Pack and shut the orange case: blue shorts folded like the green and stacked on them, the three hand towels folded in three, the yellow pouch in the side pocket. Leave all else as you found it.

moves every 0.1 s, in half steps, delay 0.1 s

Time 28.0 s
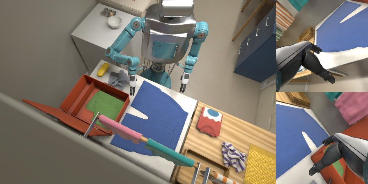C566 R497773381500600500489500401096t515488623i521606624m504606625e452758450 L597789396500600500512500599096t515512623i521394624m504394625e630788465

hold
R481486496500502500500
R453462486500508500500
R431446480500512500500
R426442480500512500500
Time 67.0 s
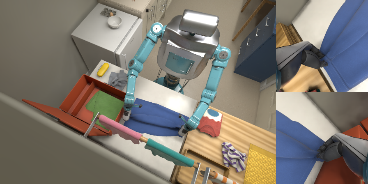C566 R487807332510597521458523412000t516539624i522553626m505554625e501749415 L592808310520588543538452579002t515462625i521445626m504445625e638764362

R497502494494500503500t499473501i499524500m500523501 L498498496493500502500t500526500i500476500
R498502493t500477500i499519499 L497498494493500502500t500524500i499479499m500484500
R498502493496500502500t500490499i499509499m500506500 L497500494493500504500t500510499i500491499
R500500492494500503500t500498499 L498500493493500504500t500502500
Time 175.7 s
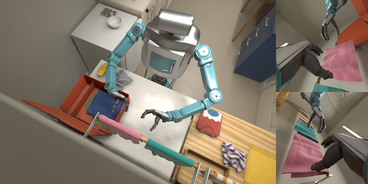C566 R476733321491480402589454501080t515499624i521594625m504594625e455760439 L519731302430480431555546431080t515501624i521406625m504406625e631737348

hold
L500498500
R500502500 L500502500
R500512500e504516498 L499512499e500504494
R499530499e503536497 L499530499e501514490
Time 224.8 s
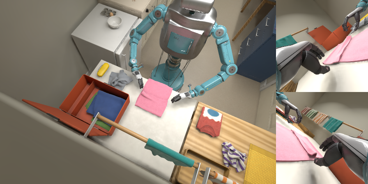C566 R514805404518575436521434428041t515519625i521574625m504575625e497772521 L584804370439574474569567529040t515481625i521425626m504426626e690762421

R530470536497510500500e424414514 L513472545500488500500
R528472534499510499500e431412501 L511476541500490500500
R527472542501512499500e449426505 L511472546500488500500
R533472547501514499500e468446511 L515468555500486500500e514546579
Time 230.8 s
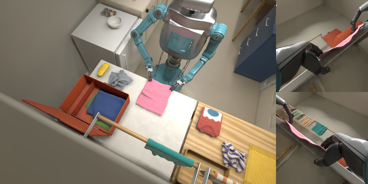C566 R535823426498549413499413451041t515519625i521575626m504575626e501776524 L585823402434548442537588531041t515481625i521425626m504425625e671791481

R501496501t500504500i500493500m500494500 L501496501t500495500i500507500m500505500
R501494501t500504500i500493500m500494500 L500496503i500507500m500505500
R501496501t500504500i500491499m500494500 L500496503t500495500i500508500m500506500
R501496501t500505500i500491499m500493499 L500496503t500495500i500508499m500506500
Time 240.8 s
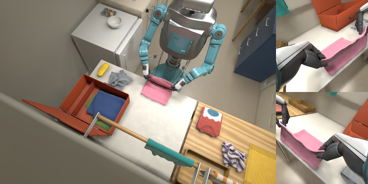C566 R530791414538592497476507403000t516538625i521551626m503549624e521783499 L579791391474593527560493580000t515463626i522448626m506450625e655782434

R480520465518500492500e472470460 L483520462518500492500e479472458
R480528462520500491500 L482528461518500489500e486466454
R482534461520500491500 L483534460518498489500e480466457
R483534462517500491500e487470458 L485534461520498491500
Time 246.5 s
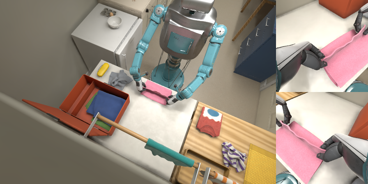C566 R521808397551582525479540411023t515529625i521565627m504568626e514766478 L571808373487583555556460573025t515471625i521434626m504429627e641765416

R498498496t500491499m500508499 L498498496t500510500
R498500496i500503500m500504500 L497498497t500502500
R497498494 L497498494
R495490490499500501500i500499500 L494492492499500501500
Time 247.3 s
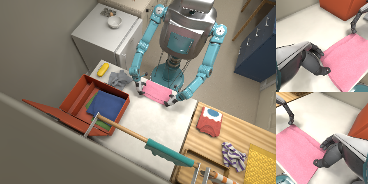C566 R520805394550583523479537410051t515514624i521579625m504580625e514763475 L569805370486584553557463574050t515486624i521421625m504420625e639762414

R504466507486500506500e485516527 L502468507487500505500
R509464514485500508500e484520532 L505464515485500508500
R512464514485500508500 L506464517485500508500
R515472522480500509500 L509472525480500509500
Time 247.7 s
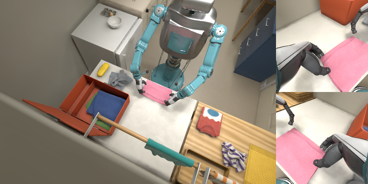C566 R520798395546588514477527407051t515514624i521579625m504580625e511767481 L569798371482588544558473577050t515486624i521421625m504420625e645766416

R519478532476500511500 L513478536478500512500
R525482540475500512500 L516480545475500512500
R524482539476500511500 L516482542476500511500
R515490525486500506500 L508490527485500508500
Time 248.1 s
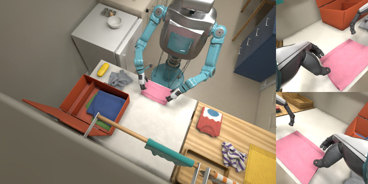C566 R525793401539592499475509404051t515514624i521579625m504580625e511775493 L572793378475592529559491580050t515486624i521421625m504420625e655774423

L502496510
hold
R499500499
hold
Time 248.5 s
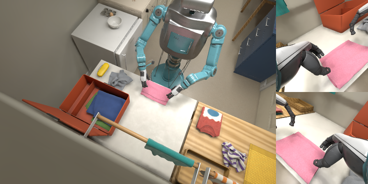C566 R526793403537593495475505403051t515514624i521579625m504580625e511776495 L572792380473593525559496580050t515486624i521421625m504420625e656775424

hold
R507510510495502509500t500497500i500503500m500503500 L502510513490498499500t500503500i500497500m500497500
R516518521486504517500t500492500i500509500m500508500 L507520525479498499500t500509500i500491500m500492500
R521524528482504522500t500491500i500510500m500509500 L508524535472496498500t500510500i500490500m500491500
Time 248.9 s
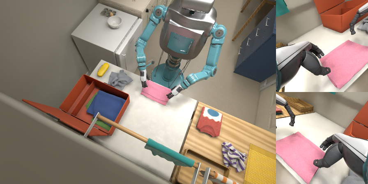C566 R526794404533594493474502403053t515513624i521580625m504581625e512779499 L572794381473594521559499581052t515487624i521420625m504419625e658778427

R521524528484504523500m500507500 L508522532472496498500
R519524526484504523500 L507524531473496497500
R519524526485504522500 L507524531473496497500
R519524526485504522500 L507524534472496498500
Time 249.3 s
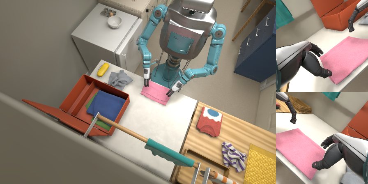C566 R530799409517597480472485405069t515505624i521589625m504589625e516784509 L574799387474597501556515581069t515495624i521411625m504411625e663783436

R519524526484504523500 L507524534473496499500
R519524526484504523500 L507526531473496499500
R519524526484504523500 L507524531472496498500
R521526525485504522500 L505526532472496498500
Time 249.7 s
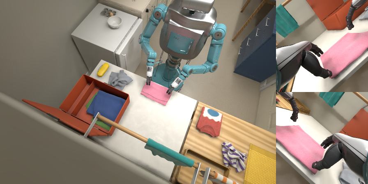C566 R533803414501595469473470408070t515505624i521589625m504589625e522788520 L576804393475595481554530578070t515496624i521411625m504411625e668787446

R519526523484504520500 L504526531474496498500
R513528518488502513500 L505528521483496501500
R506530511493500507500 L503530511490498502500
R502532504496500502500 L502530504
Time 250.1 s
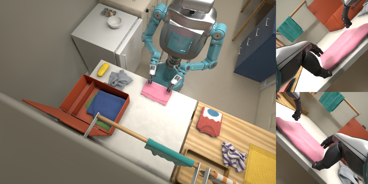C566 R536809418489591460475458412070t515505624i521589625m504589625e528790528 L577809398476591466552542574070t515496624i521411625m504411625e670790456

R501530501496500502500 L503530503496500502500e510500510
R502530504496500502500 L503530503497500503500
R502530504496500502500 L503532503496500504500
R502532504494500500500 L500530503
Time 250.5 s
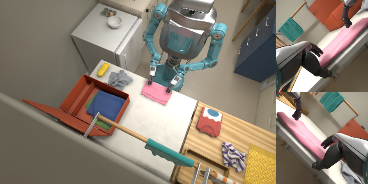C566 R536815418488590457476455414070t515505624i521589625m504589625e530790531 L577815398474589463551545573070t515496624i521411625m504411625e671790458

R502530504493500502500 L503530506494500503500
R505520510489500503500 L505520510489500506500
R508514515482500505500 L509514517483500512500
R511510521478500506500e547500541 L509512520482500513500
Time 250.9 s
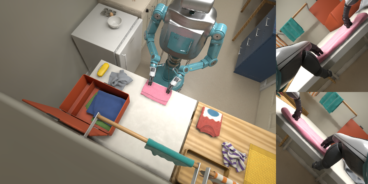C566 R537820420486586451477449417070t515505624i521590625m504590625e536791536 L578820400471586458549551570070t515496624i521410625m504410625e673791465

R511510521478500506500e551498539 L509512520482500513500
R509510520478500506500e559498533 L509510520481500512500m501500500
R508510518478502506500m500499500e573496527 L509510520481500512500i500501500e499500554
R509508517480502506500e578494519 L509512520483500512500m501501500e504498528
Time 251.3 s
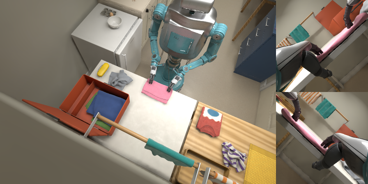C566 R538821423482576438479435426070t515505624i521590625m504590625e548790543 L579821403463576447544565562071t515496624i521410625m504410625e673791478

R509512514485500505500 L508510515486500509500e509496508
R507512512487500505500e490498510 L505508513488500507500e510498498
R508508515485500505500e435500508 L505508515485500510500e515498487
R508508515480500506500e418498503 L506510517483500512500i500502500e516498477
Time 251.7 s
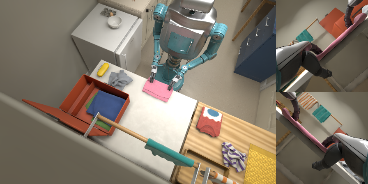C566 R540823426480568430481427434071t515505624i521590625m504590625e548790546 L581823406458568440539573555071t515496624i521410625m505410625e675790478

R505506513485498505500i501498500e442498498 L506506511489502509500m499502501e512498481
Rm500498499 L502502504496500504500
hold
Rm500498499 L500502500500500500500
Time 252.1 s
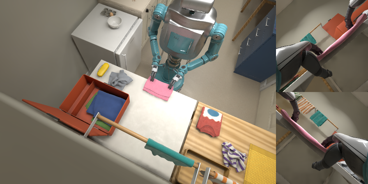C566 R541824428479562424484421440070t515504624i521590625m504590625e541789546 L581824408455561435535579550071t515496624i521410625m504410626e676790476

Rm500498500 L501502499m500502500
Li500502501
Rt500503500i500497500m500497500 Lt500498500i500504500m500503499
R500498500t500506500i500494500m500495500 L499500499t500495500i500506500m500505499
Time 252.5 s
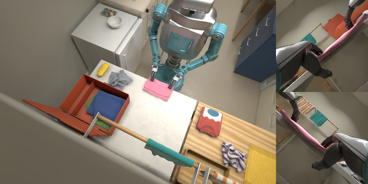C566 R541824428479562424484421440070t515505624i521589625m504589625e541789546 L581824408454561435536579550070t515496624i521411626m504410626e676790476

R500496497t500506500 L499498499i500504500
Rt500506500i500494500m500495500 L499496499t500495500i500505500m500505500
R500498497t500505500i500494500m500495500 L499496499t500496500i500505500m500505500
R500496497t500505500i500494500 L500496497t500496500i500505500m500505500
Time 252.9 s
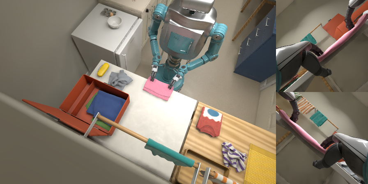C566 R541823427479562424484421440058t515512624i521584625m504585625e541789546 L581823408455561435536579550060t515490624i521415625m504414625e676790476

R500496497t500504500m500495500 L500496497t500496500i500505500m500505500
R500496500t500504500i500495500m500495500 L499498499t500496500i500505500m500505500
R500496500t500504500i500495500 L499498499t500496500i500505500m500505500
R500496497i500495500m500495500 L499496499t500496500i500505500m500505500
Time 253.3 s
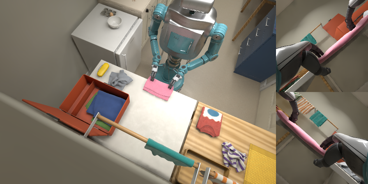C566 R541822427479562424484421440049t515517624i521580625m504580625e542789546 L581822408455561435535579550052t515486624i521419625m504419625e676790476

R498496496t500503500i500495500m500495500 L499496499t500496500i500505500m500505500
R500496497t500503500i500495500 L497496497t500496500i500505500m500505500
R500496497t500503500i500495500m500495500 L497496497t500496500i500505500m500505500
R500496497t500503500i500495500m500495500 L499496499t500496500i500505500m500505500
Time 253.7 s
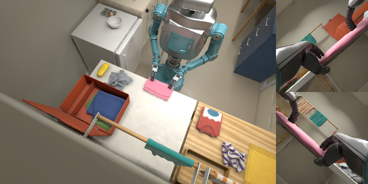C566 R541821427479562424484421440041t515520624i521575625m504576625e542789546 L580821407455561435536579550043t515481624i521424626m504423625e676790476

R499496499t500503500i500495500 L499496499t500496500i500505500m500505500
R499496499t500503500i500495500m500495500 L499496499t500496500i500506500m500505500
R500496497t500503500i500495500m500495500 L499496499t500496500i500506500m500506500
R500496497t500503500i500494500m500495500 L499496499t500496500i500506500m500506500
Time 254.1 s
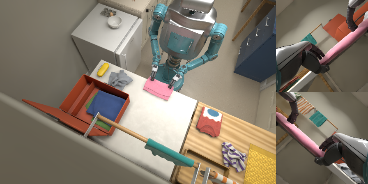C566 R541820426478562424484421440033t516523624i521570626m504571625e543789546 L580820407455561435536579550033t515477624i521429626m504428626e676790477

R500496497t500503500i500494500m500495500 Lt500496500i500507500m500506500
Rt500504500i500494500m500495500 L499498499t500496500i500507500m500506500
R500496497i500493500m500495500 L499496499t500496500i500508499m500507499
Rt499504500i500493499m500494499 L499496499t500495500i500509499m500507499
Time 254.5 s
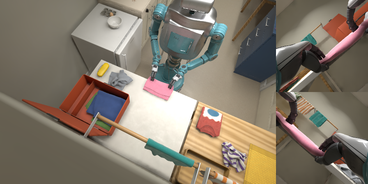C566 R541819426479562424484421440025t516526624i521565626m504566626e544789546 L580819407455561435536579550023t516473625i521435626m504434626e675790477

R499496499t499504500i500492499m500494499 L499496499t499495500i500508499m500507499
R499496499t500504500i500492499m500494500 L499496499t499495500i500507500m500506500
R500496497t500504500m500495500 L499498499t499494499i500508499m500506499
Rt500505500i499493500m500495500 L499498499t500493499i500509499m500507499
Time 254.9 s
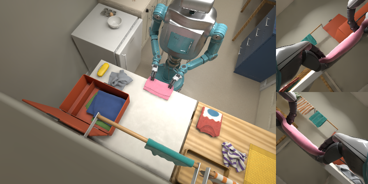C566 R541818425479562424484421440015t515530625i522559626m504561626e544789546 L580818406455561435536579550016t515470625i522440627m504438627e675790477

R500498497t500505500i499493500m500494500 L497496497t500497500i499505499m500508499
Rt500506499i500492499m500494499
Rt500507499i500494498m500493499 Lt500498499m501508498
R500502500t500504499i500496498m500493499 Lt500493498i500506498m501504498
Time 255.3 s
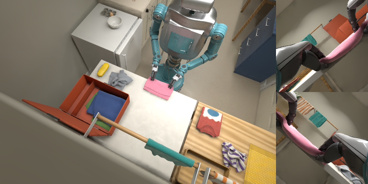C566 R541817425479562424484421440011t515530625i522555627m504557626e545789545 L579817406455561435536579550013t515470626i521442627m504443627e675790477

Rt500506499i499494498m500497499 Lt501482494i499513495m501508496
R500502500t501517494i498485495m500494496 Lt502472490i499520492m501511495
Rt502528489i498478491m501491494 Lt503469487i498523490m501513494
Rt503533486i498475489m501488494 L501504499
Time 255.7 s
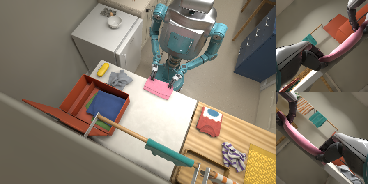C566 R541817425479562424484421441007t515533625i520554626m504556626e545789545 L579817406455561435535579550004t517463624i523444626m505444626e675790477

hold
hold
Ri499476489
Lt501473488
R499498499503502500500t503532486 L499500499503500497500
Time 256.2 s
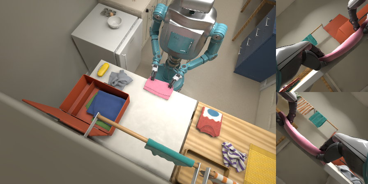C566 R541817425479562424484421441006t515533625i521553626m505555626e545789546 L579817406454561435535579550004t517463624i523444626m505444626e675790477

R496484493508502497500m500488494e548500501 L498484493508498494500
R493470490513504495500e571498498 L497472489511496491500m499513494e483502527
R493462490511504497500i498476489e551498495 L497466489511498491500t502473488e490502507
R493462490510502498500e490502493 L497466489510498493500i496523490e500502486
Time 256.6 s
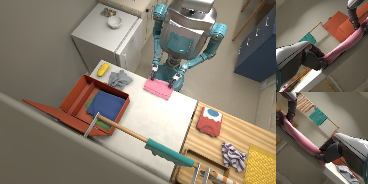C566 R540812424479567429480426436006t515533625i521553626m505554625e555789545 L579812405458567439538574555002t517462623i523444626m504445626e673791481

R494464489513502498500e435506488 L495466487510496493500e502502472
R493464490515502495500t503533486e414504480 L495462487511496491500
R493462488515504495500e425502471 L495458485512498493500t502472487i497523489m502512494
R491456483515504495500e441502461 L494454483512498493500
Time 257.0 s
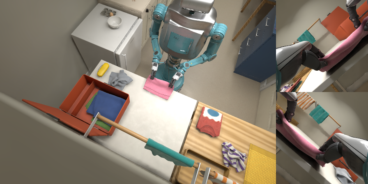C566 R539805422480574436477433430006t515532625i521552626m505554625e541790541 L578805402463574443540568562002t516462624i522445627m503446626e673791474

R491452480515502495500t503534486e453504453 L491452480512496493500
R488452481515502495500e463504449 L489450479514496491500
R487452479514502497500m500489495e471502446 L491450478514498491500
R488450478514502497500i497477489e478500441 L491448478512498493500i499523489
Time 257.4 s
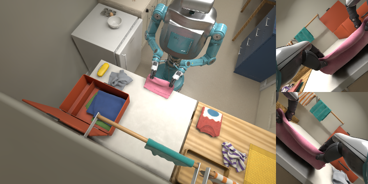C566 R537795418481581444474441423006t515532625i521551626m504553625e533791531 L576795399469581450543559568002t516463624i520445626m505446626e668791463

R489448479514504497500e482498437 L491448478512496493500e464496447
R489448479513504495500t504535485 L491450478511496491500e461492442
R484452476513502495500 L488452478510496493500t503471487e457490441
R472454474508498497500 L479454478507494496500e453486442
